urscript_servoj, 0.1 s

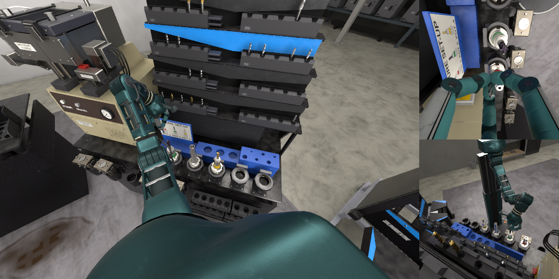R joints 7 56 75 -42 -112 -128, 611 -132 331, 0 0 -100, -15 99 0, 2, tips 0 -7 152, 9 5 152, -9 5 152. Torso joints 845. Base. Head -35 52. Camera 92 -43 835, 50 -35 -79, -57 -82 0
servoj([0.1180, 0.9738, 1.3042, -0.7305, -1.9492, -2.2308])
rq_move(251)
set_thumb([0.000, -0.007, 0.152])
set_index([0.009, 0.005, 0.152])
set_middle([-0.009, 0.005, 0.152])
set_torso([0.845])
set_base([0.000, 0.000, 0.0000])
set_head([-0.6118, 0.9100])

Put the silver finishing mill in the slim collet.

servoj([0.0294, 1.0469, 1.1112, -0.7318, -1.9021, -2.0940])
rq_move(255)
set_thumb([0.000, 0.003, 0.146])
set_index([-0.006, -0.003, 0.142])
set_middle([0.007, -0.004, 0.141])
set_head([-0.6091, 0.9100])
